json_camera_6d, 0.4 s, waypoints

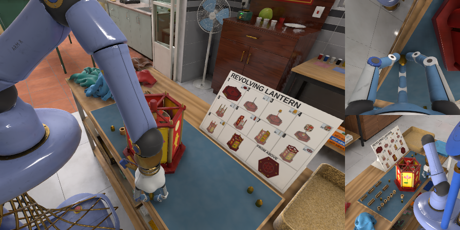R -69 260 589, -4 78 62, 80 -34 49, 17, tips 0 -15 147, 15 8 146, -15 9 147. Base. Camera 1396, 4 -79 -62
{"arm": {"position": [-0.069, 0.260, 0.589], "rotation": [-0.593, -0.517, 0.618, 0.805, -0.342, 0.486], "gripper": 0.017, "thumb": [0.000, -0.015, 0.147], "index": [0.015, 0.008, 0.146], "middle": [-0.015, 0.009, 0.147]}, "base": [0.000, 0.000, 0.000]}

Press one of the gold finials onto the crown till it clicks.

{"arm": {"position": [-0.069, 0.260, 0.589], "rotation": [-0.592, -0.522, 0.614, 0.805, -0.339, 0.487], "gripper": 0.000, "thumb": [0.000, -0.005, 0.142], "index": [0.002, 0.001, 0.140], "middle": [-0.002, 0.001, 0.141]}, "base": [0.000, 0.001, 0.000]}
